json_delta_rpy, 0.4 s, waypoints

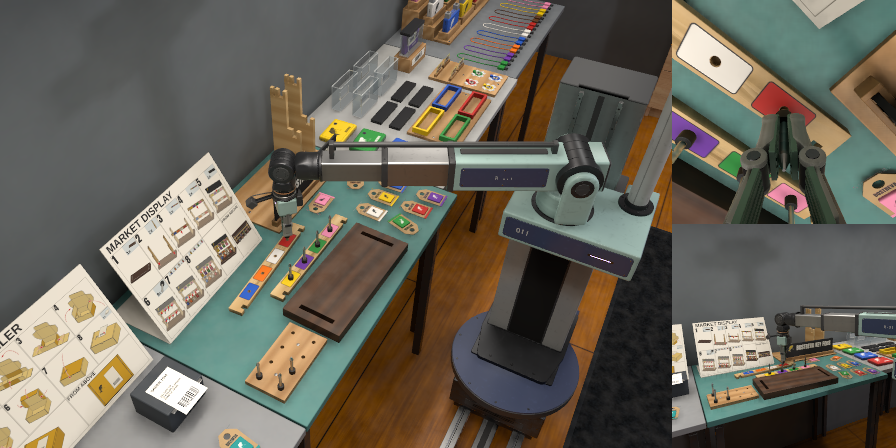R 374 -667 855, 0 0 -100, -70 -71 0, 6. Base. Camera 1497 107 2148, -64 -35 -68, -48 87 0

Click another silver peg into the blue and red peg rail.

{"arm": {"position": {"x": -0.2, "y": 0.4, "z": -6.4}, "grip": 0.00}, "base": {"forward": -0.1, "left": 0.0, "turn_left": 0.0}}
